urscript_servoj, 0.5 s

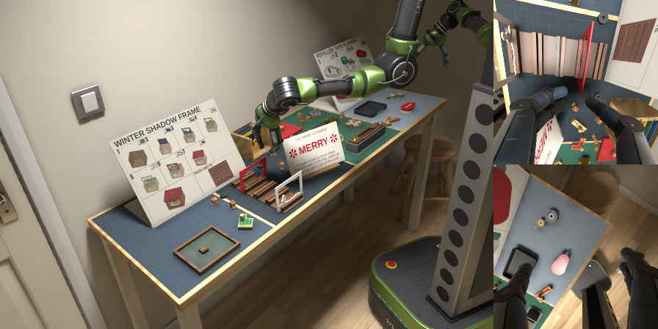R joints 15 -2 105 40 -84 106, 501 -257 1016, 13 0 -99, -51 -86 -6, 126, tips 0 -75 146, 12 74 147, -12 74 147. L joints 81 3 90 41 -68 117, 232 659 965, 11 5 -99, 90 42 12, 25, tips 0 22 145, 12 -21 147, -12 -20 147. Torso joints 827. Base. Camera -852 1083 1590, 82 -26 -51, -36 -93 -9
servoj([0.2657, -0.0300, 1.8257, 0.7028, -1.4745, 1.8477]) # right
rq_move(0) # right
set_thumb([0.000, -0.075, 0.146]) # right
set_index([0.012, 0.074, 0.147]) # right
set_middle([-0.012, 0.074, 0.147]) # right
servoj([1.4150, 0.0501, 1.5758, 0.7147, -1.1891, 2.0386]) # left
rq_move(205) # left
set_thumb([0.000, 0.022, 0.145]) # left
set_index([0.012, -0.021, 0.147]) # left
set_middle([-0.012, -0.020, 0.147]) # left
set_torso([0.827])
set_base([0.000, 0.000, 0.0000])

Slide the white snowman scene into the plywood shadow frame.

servoj([0.2649, -0.0290, 1.8243, 0.7020, -1.4740, 1.8481]) # right
servoj([1.6526, 0.0757, 1.5597, 0.6051, -1.4363, 1.8697]) # left
rq_move(204) # left
set_thumb([0.000, 0.021, 0.145]) # left
set_middle([-0.012, -0.021, 0.147]) # left
